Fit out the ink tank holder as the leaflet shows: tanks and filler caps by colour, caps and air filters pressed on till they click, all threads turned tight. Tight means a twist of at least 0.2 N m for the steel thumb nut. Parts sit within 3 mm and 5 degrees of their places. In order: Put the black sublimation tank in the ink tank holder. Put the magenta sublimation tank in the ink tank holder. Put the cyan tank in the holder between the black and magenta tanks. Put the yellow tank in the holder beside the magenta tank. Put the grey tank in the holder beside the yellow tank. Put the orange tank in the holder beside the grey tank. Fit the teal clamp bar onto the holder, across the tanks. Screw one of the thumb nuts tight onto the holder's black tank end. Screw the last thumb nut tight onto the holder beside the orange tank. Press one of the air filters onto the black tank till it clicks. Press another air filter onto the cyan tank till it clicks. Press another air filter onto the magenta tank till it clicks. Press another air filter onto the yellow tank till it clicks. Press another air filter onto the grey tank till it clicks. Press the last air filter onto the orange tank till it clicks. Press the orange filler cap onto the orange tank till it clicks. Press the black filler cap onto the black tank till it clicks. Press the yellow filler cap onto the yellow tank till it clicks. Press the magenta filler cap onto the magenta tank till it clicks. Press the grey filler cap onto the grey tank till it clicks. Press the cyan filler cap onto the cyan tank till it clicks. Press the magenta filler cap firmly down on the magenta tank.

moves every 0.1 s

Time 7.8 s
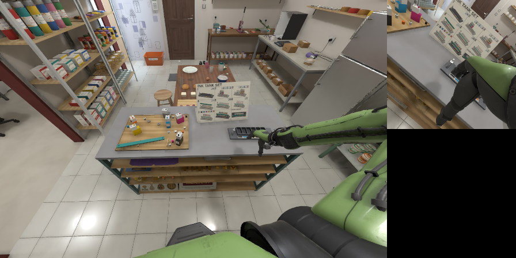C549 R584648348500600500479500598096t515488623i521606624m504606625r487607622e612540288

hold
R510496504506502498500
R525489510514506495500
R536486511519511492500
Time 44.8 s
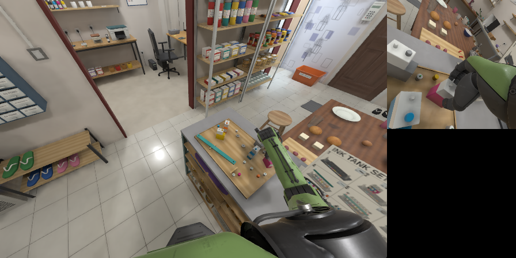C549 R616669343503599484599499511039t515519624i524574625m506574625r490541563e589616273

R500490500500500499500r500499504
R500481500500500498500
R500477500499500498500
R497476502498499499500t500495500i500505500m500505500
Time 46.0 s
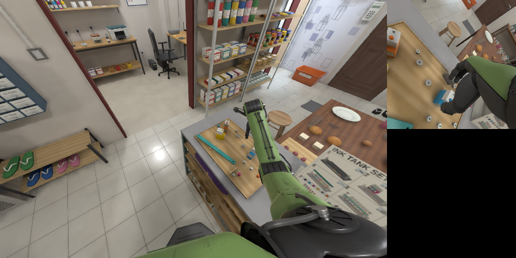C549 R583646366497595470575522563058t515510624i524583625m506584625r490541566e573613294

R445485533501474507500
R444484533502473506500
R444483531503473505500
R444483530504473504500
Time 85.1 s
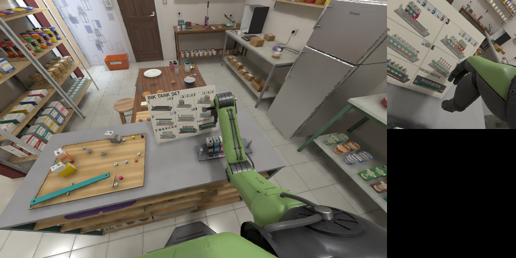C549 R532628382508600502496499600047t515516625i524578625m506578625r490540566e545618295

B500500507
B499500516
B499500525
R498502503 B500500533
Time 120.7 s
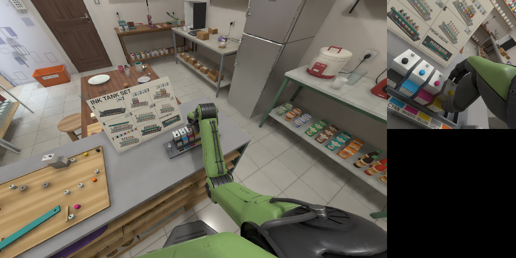C549 R503631369509599507454498589049t515515624i524579625m506579625r490540565e525624287

R499476500r500500501
R500475502t500496500i500504500m500504500
R505474513502498497500m500505500
R510473525503497494500
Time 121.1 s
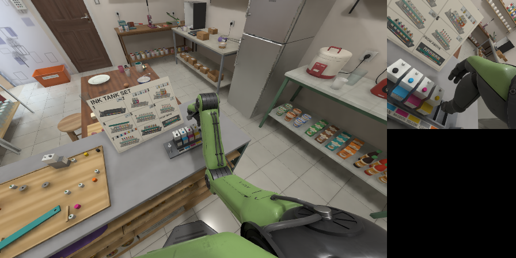C549 R504621371511599508453498588055t515512624i524582625m506582625r490540566e525620293

R511475530504496493500
R509479527504496494500
R506487516503497496500
hold
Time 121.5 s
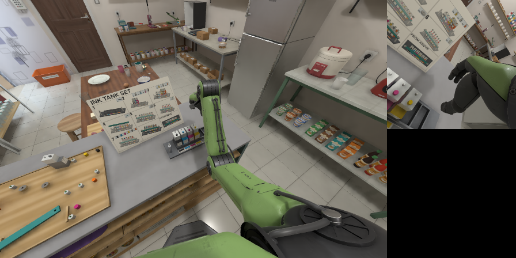C549 R508612382519597514448498586057t515511624i524583625m506584625r490540566e526612302

hold
hold
hold
hold
B500500502
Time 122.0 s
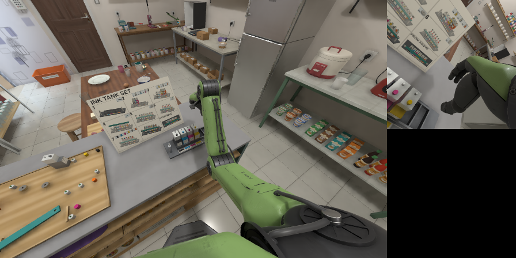C549 R508613382519597514448498586057t515511624i524583625m506584625r490540566e526612302

B500500508
B500500517
B500500527
R498500500 B500500536
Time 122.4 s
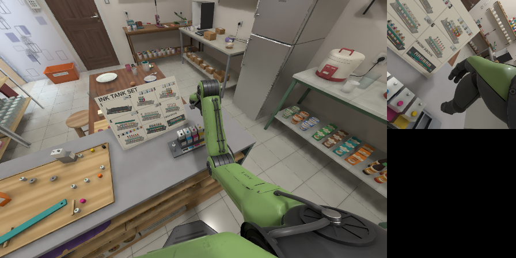C549 R508613382519597514448498586057t515511624i524583625m506584625r490540566e526612302

B500500545
B500500553
B500500560
R499500500 B500500566
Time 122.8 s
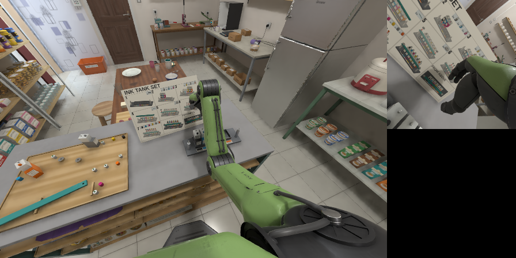C549 R508613382519597514448498585057t515511624i524583625m506584625r490540566e526612302

B500500572
B500500577
R499499500 B500500580
B500500582
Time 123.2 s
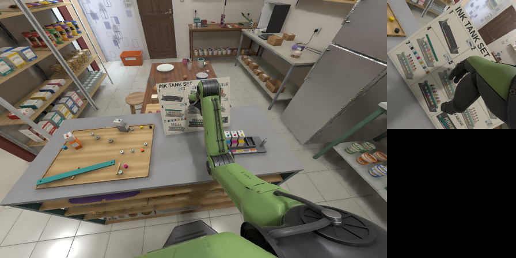C549 R507612382519597514448498585057t515511624i524583625m506584625r490540566e529612301

B500500584
B500500585
B500500584
B500500582
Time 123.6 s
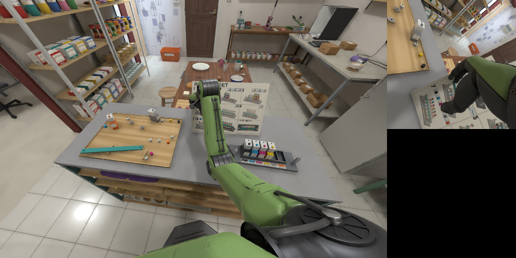C549 R507612382519597514448498585057t515511624i524583625m506584625r490540566e529612301

B500500578
B500500575
B500500570
B500500565
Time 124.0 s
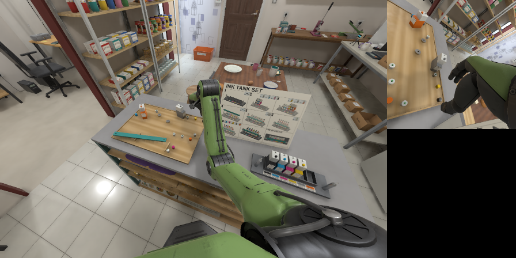C549 R507612382519597514448498585057t515511624i524583625m506584625r490540566e528612301

R500500500 B500500559
B500500551
B500500542
R501500499 B500500534
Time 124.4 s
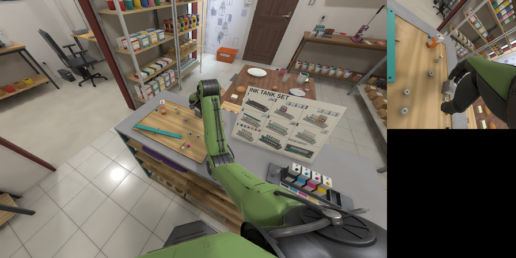C549 R508612382519597514448498585057t515511624i524583625m506584625r490540566e527612302

B500500525
B500500516
R501500500
hold
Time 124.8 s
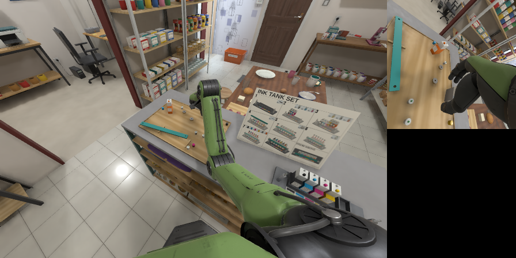C549 R508613382519597514448498586057t515511624i524583625m506584625r490540566e526612302

hold
hold
hold
R503504515502498497500
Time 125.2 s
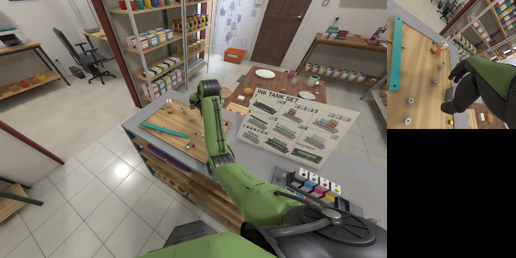C549 R508613382519597515448497585057t515511624i524583625m506584625r490540566e526612302

R508508530504495493500
R512511543506494491500
R514513549507493490500
R515515550508492489500
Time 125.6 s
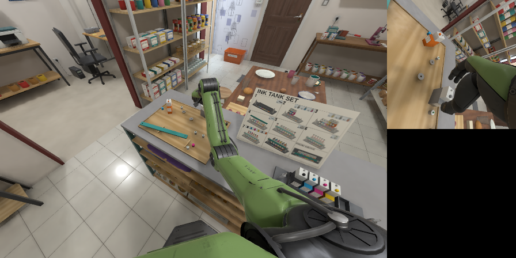C549 R513617398529593523441499581057t515511624i524583625m506584625r490540566e529606308

R515516546509492489500
R512518537507493491500
R509518526505494493500
R505511514503496496500
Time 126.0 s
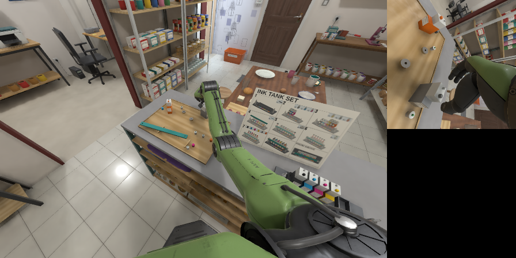C549 R519625415539585534433501574057t515511624i524583625m506584625r490540566e531600313

hold
hold
R499500500501500500500
hold
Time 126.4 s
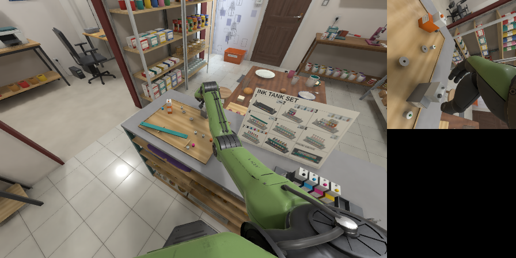C549 R519625416539585536432500574057t515511624i524583625m506584625r490540566e531599313

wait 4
R499500500
hold
hold
R499499500500500500500
hold
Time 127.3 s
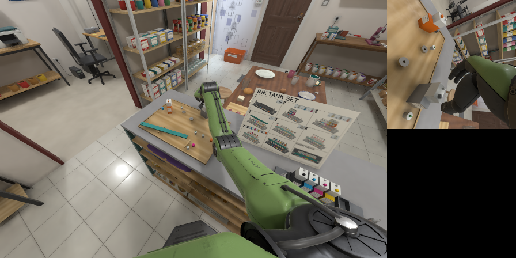C549 R518625416539585536432500574057t515511624i524583625m506584625r490540566e531599313

R500505500
R502516500
R503523500
R502522500
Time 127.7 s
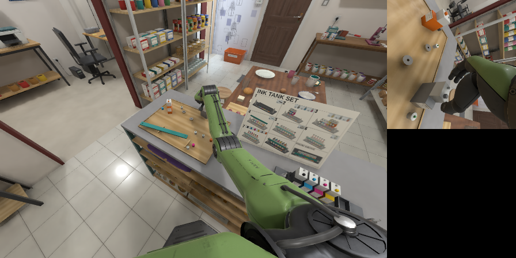C549 R519630416539585536433500574057t515511624i524583625m506584625r490540566e532601312

R501517500
hold
hold
hold
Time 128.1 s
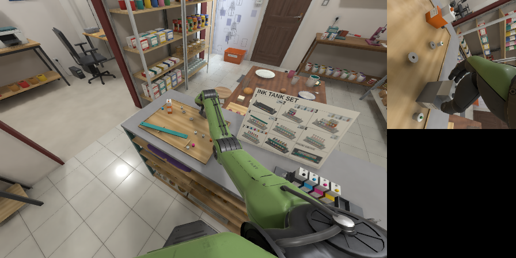C549 R519635416539585536433500574057t515511624i524583625m506584625r490540566e532602312

Rt500509500i500491500m500492500
Rt500513500i500488500m500488500
Rt500512500i499488500m500488500
Rt500504500i499498500m500499500
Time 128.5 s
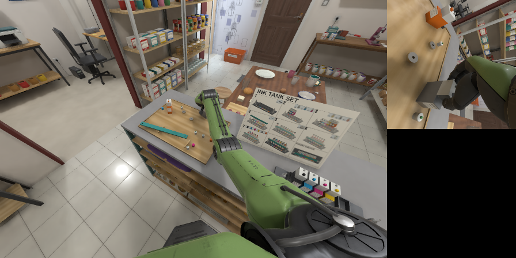C549 R519635416539585536433500574038t515520625i524572626m506573625r490540566e532602312

Rt502516496i499494498m500496498r500500498
Rt503532489i498487496m500489495r500500497
R499492500t504538486i498481495m499483494
R499478500t503534487r500500497
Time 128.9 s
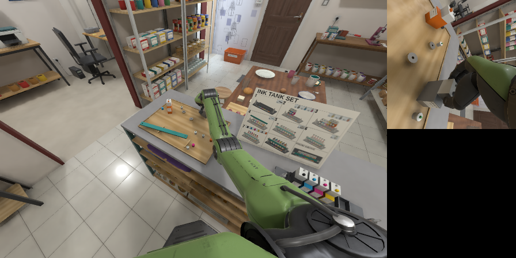C549 R519634416539585536433500574035t515524624i523574625m506574624r490540563e532602312

R500474500t504536486i498477494m499480493r500500497
R500485499t503534487i498479494m500482494
Rt503531489i498480495m500484495r500500497
R500499500500500500500t502528491i499484496m500486496
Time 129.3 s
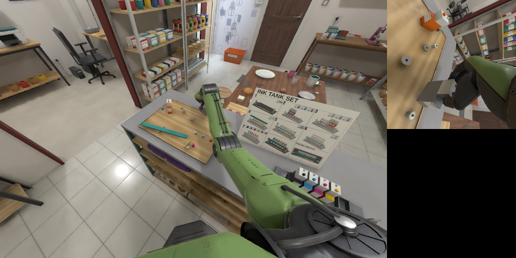C549 R519627416539585536433500574035t515523624i523573625m506573625r490540560e532600313

Rt501525493i499486497m500488497r500501497
R503490495498502501500t501521494i499488497m500489497
R507474485494504501500t501519495i499488498m499490497r500501498
R512462476491506502500t501518496i499489498m499491498r500501499
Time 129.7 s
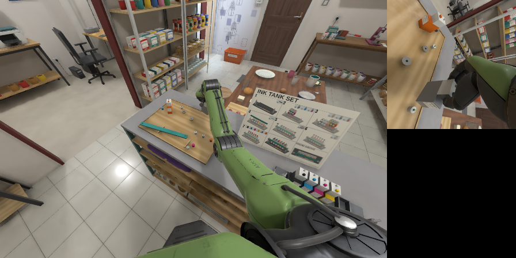C549 R521621411539587530435503576036t515522624i524573625m506573625r490541557e532600313

R517458469489508502500
R521458465489510502500t501520495i499489498r500501499
R522459464491510502500m500491497
R520464466493509501500
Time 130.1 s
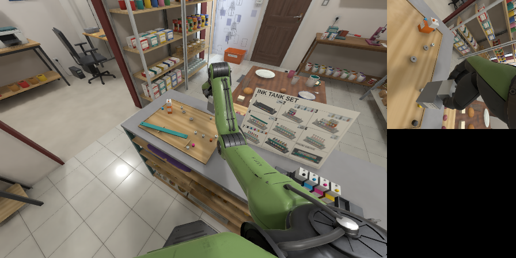C549 R529604397539591513445511583036t515522624i524572625m506573625r490543556e535598314

R518469470494508501500
R512479479495506500500
R506490490
hold
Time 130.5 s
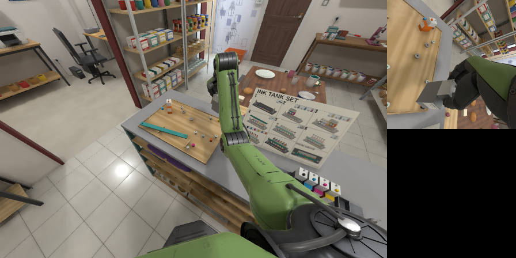C549 R533597389539592506451515586036t515522624i524572625m507573625r490543556e538596316

hold
hold
hold
R500500500500500500500 B500500501
B500500506
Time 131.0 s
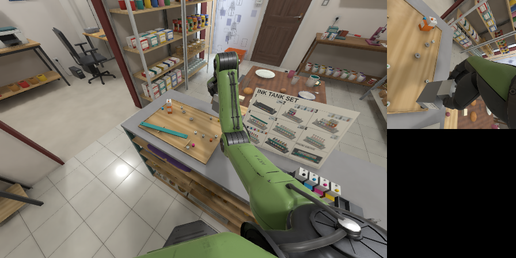C549 R533597389539592506451516586036t515522624i524572625m507573625r490543556e538596316

B500500516
B500500528
R498499500 B500500539
B500500550
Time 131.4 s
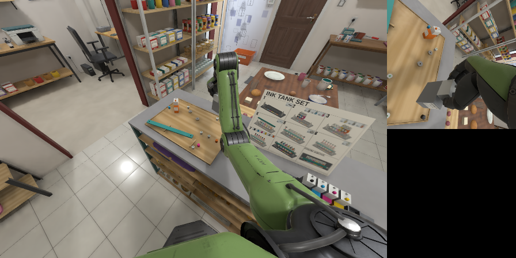C549 R533597389539592506451516586036t515522624i524572625m507573625r490543556e538596316

R498499500 B500500559
B500500566
B500500572
B500500577
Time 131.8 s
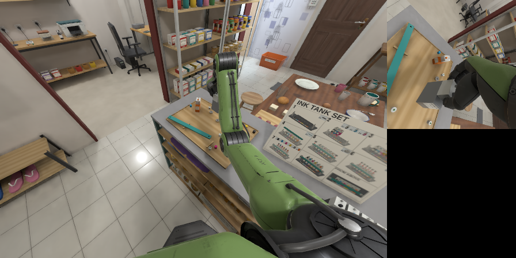C549 R532597389539592506451516586036t515522624i524572625m507573625r490543556e538596316

R499499499 B500500579
B500500581
B500500580
B500500579
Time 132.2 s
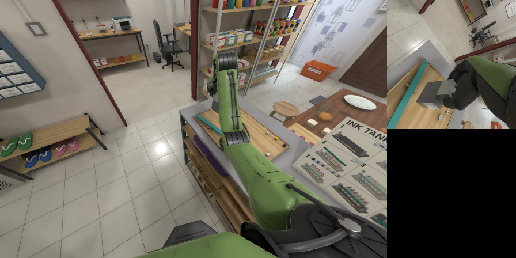C549 R532597389539592506451516586036t515522624i524572625m507573625r490543556e538596316

B500500574
Rt502521495 B500500568
B500500561
B500500552
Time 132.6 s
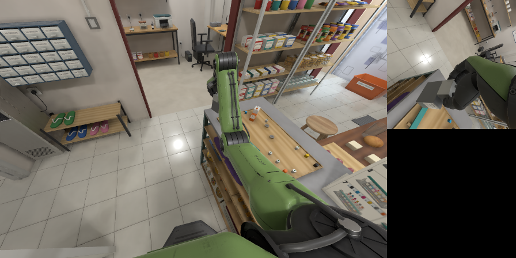C549 R532597389539592506451516586036t515522624i524572625m507573625r490543556e538596316

B500500543
R501500500 B500500532
B500500521
R501499499
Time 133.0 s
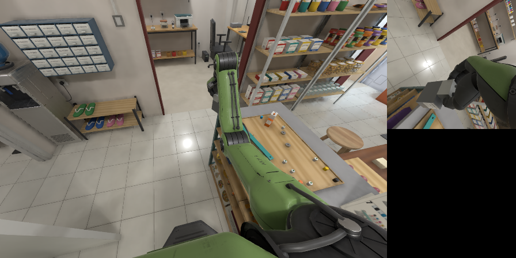C549 R533597389539592506451516586036t515522624i524572625m507573625r490543556e538596316

R501499499 B507500501
B521500499
B536500499
B548500499
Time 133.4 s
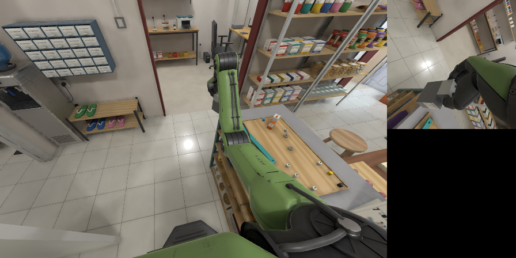C548 R533596390539592506451515586036t515522624i524572625m507573625r490543556e538597317

B556500500
B558500500
B554500500
B545500499
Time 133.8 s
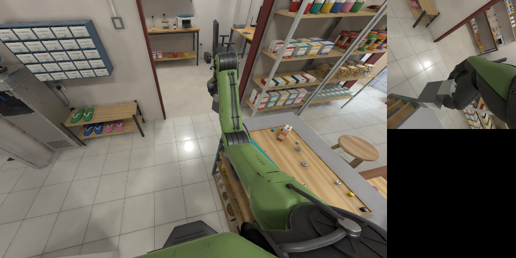C549 R533597389539592506451516586036t515522624i524572625m507573625r490543556e538596315

B532500500
B516500500
B504500498
B499500493
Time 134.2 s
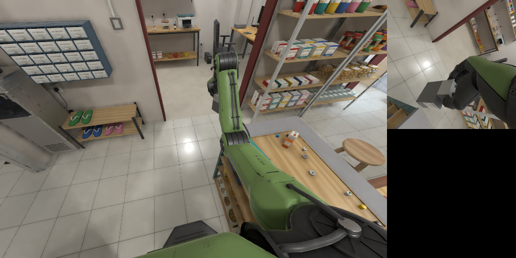C549 R533597389539592505451516586036t515522624i524572625m507573625r490543556e539596314

B499500487
B500500481
B500500476
R501500500 B500500470
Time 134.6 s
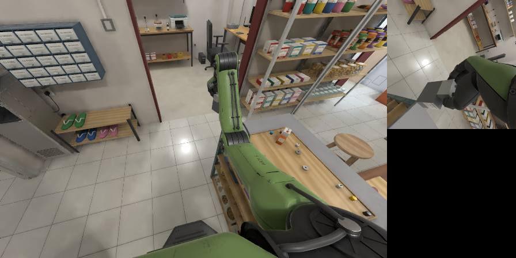C549 R533597389539592506451516586036t515522624i524572625m507573625r490543556e538596315

B500500463
R501498498 B500500458
B500500453
B500500448
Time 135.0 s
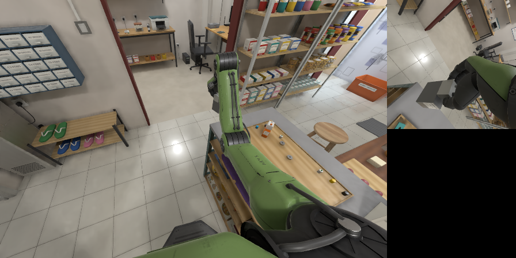C549 R533597389540592506451516586036t515522624i524572625m507573625r490543556e538596316

B500500443
R501499499t503520495m499492498 B500500439
B500500435
R501499500500500500500 B500500431
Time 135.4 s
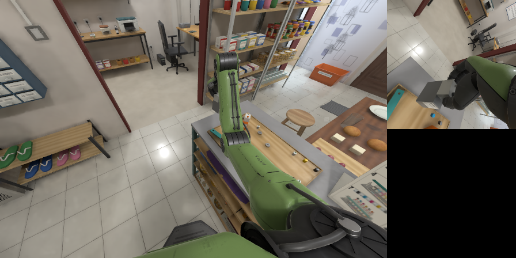C549 R533597389540592506451516586036t515522624i524572625m506573625r490543556e541596315

B500500427
R500499499t502521494i498488497 B500500423
B500500420
Rt501522494m500491498 B500500419
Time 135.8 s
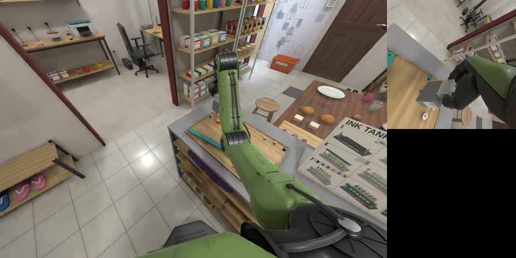C549 R533597389540592506451516586036t516522624i524573625m506573625r490543556e538596316

Rt501523494i499487497m500490497 B500500416
Rt501524493 B500500414
B500500413
Rt501523494 B500500412
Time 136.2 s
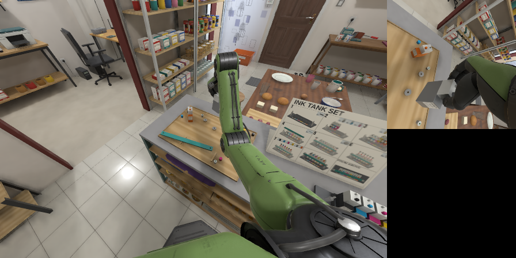C549 R533597389540592506451516586035t515522624i524572625m506573625r490543556e538597316

B500500411
B500500411
Rt502522494i499488497m499491497 B500500412
B500500412
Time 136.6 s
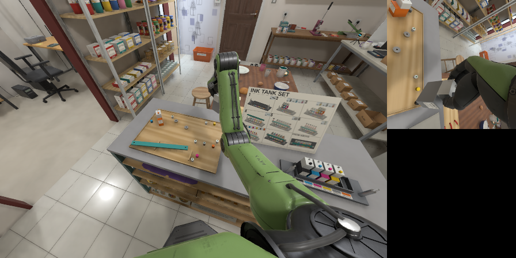C549 R533597389540592506451516586035t515522624i524572625m506573625r490543556e538596316

B500500413
B500500415
B500500418
B500500419
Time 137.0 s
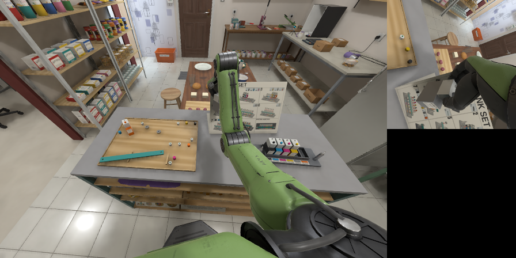C549 R533597389540592506451516586035t515522624i524572625m506573625r490543556e541596314

B500500422
B500500425
B500500430
B500500433
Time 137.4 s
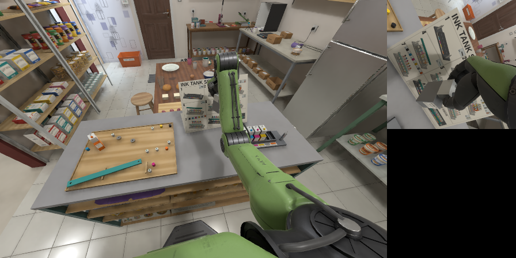C549 R533597389540592506451516586035t515522624i524572625m506573625r490543556e538596316

B500500437
B500500442
B500500447
B500500451
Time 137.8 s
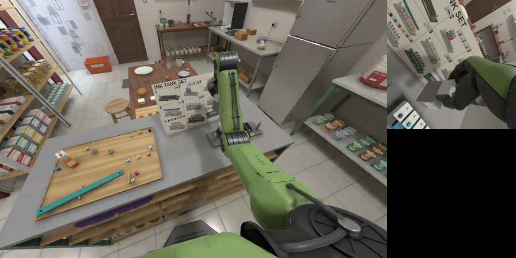C549 R533597389540592506451516586035t515522624i524572625m506573625r490543556e538597316

R499499500 B500500457
Rt501522494 B500500462
B500500468
B500500473
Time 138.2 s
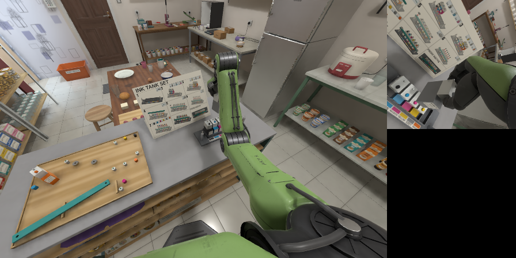C549 R533597389539592506451516586035t515522624i524572625m506573625r490543556e538596316

B500500479
R500500500 B500500485
R499500500 B500500491
hold
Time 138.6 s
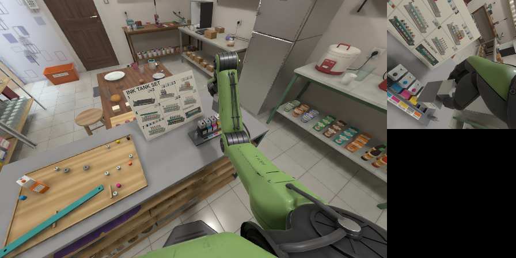C549 R533597389539592506451516586035t515522624i524572625m506573625r490543556e538596316

hold
hold
R514508504505502498500
R530518509510503496500
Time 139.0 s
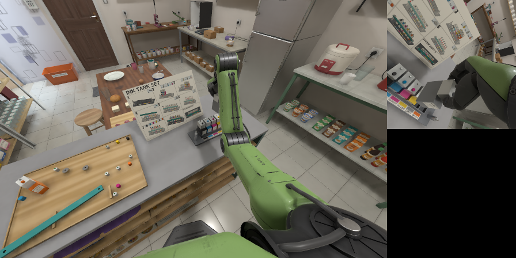C549 R535598390540591508452514587035t515522624i524572625m506573625r490543556e540598315

R539526509515503494500
R538529507516502493500
R518531504511500496500
R496530502504498499500
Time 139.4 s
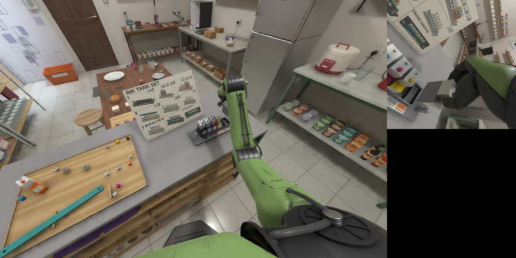C549 R548610394547585524455500589035t515522624i524572625m506573625r490543556e550610305

R488533499500498501500
R492535498500499501500
R497530497500499501500
R499522498
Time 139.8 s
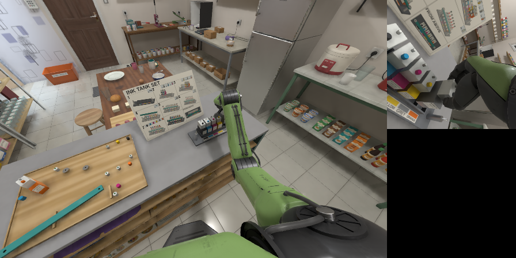C549 R545624393546585525453500588035t515522624i524572625m506573625r490543556e549616299

R499511499
hold
hold
hold
hold
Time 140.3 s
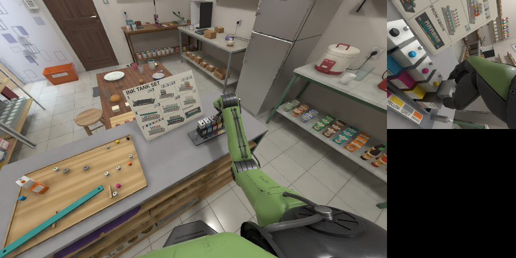C549 R545627393545586525452499588035t515522624i524572625m506573625r490543556e549617298

hold
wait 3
R499501499501500500500
R499502499502500501500
hold
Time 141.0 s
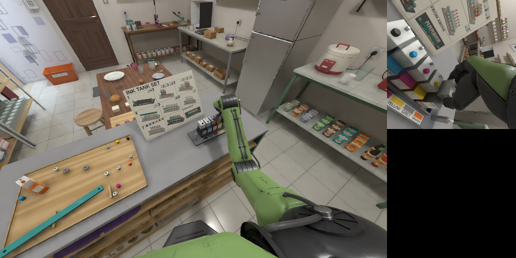C549 R545627393545585526452498588035t515522624i524572625m506573625r490543556e549618297

hold
R500501500
R500503500
R500505500
